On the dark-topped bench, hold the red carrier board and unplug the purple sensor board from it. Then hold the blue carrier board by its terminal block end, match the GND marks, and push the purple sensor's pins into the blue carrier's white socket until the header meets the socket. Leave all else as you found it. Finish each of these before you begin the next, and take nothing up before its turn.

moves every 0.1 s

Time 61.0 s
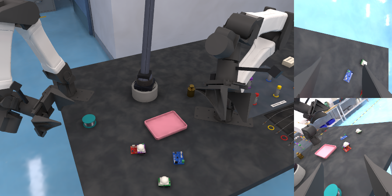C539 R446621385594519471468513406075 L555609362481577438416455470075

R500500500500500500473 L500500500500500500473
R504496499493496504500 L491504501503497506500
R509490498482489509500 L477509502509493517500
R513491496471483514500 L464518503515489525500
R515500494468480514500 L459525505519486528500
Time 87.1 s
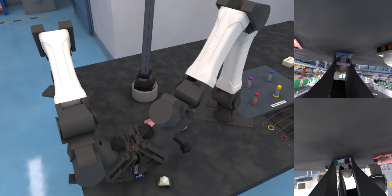C539 R494647347573566516469512594029 L492641351423560476528498404023

L534549529516498483500
L539556535519498480500
L544560539521498478500
L547563542522497476500
L548562542
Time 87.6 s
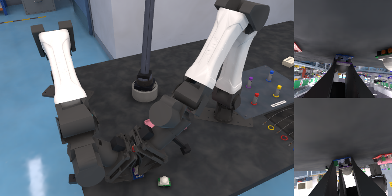C539 R494647347573566516469512594029 L493643352424561477528499404023

hold
L548561542522497476500
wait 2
R501507503 L526534522512498487500
R501505502501499500500 L508512506504499496500
R501504502 L505508503503499497500
R502504502501499500519 L505509505503499497519
hold
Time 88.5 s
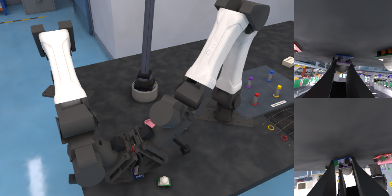C539 R494647347573566516469512594044 L492642351423559476528497404034

hold
hold
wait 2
R500502501 L506507505
R491490496499500500500 L514498507502500498500
R481475491498500499500 L523484510500501499500
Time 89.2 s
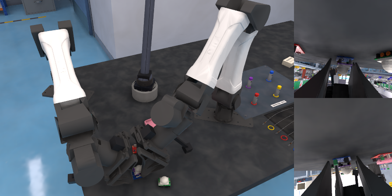C539 R492645346573566516469511594048 L495641352424561477528498404042

R469462487 L531466510498501500500
R464454486497500499500 L532456509497500501500
R467457487497500499500 L530459510497500500500
R475469491499500499500 L523467509
R485480495 L513478504
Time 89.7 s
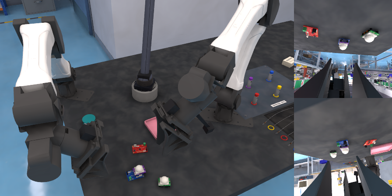C539 R477631342573567516469511594048 L509626357425561475528495404042

L505486501
hold
hold
L499493498
hold
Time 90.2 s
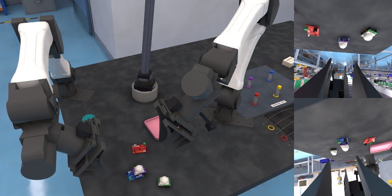C539 R476630342573567515469512594048 L510625357425561475528495404042

hold
hold
hold
hold
hold
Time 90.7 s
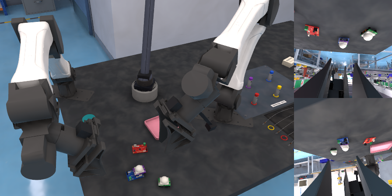C539 R476630342573567515469512594048 L510625357425561475528495404042

done
